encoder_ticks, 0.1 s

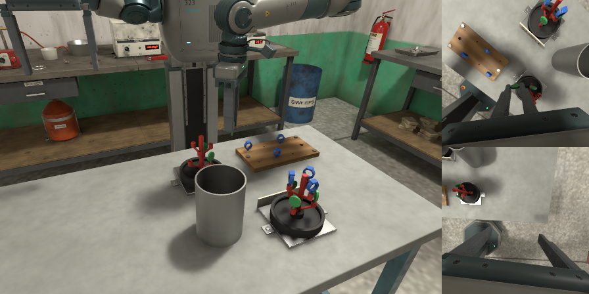R joints 135 71 -118 115 108 -98 42, 471 -441 297, 0 0 -100, 0 -100 0, 128. L joints 98 7 -98 90 98 -83 136, 578 -67 152, 0 0 -100, 81 -59 -1, 24. Torso joints 684. Base. Camera 1206 -316 480, -81 29 -51, 32 95 2
3581,2859,702,3358,3279,938,2521,128,3158,2130,930,3076,3158,1106,3597,24,684,0,0,2048

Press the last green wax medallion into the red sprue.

3582,2859,703,3358,3280,938,2521,128,3171,2048,944,2985,3179,1092,3727,1,684,0,0,2048
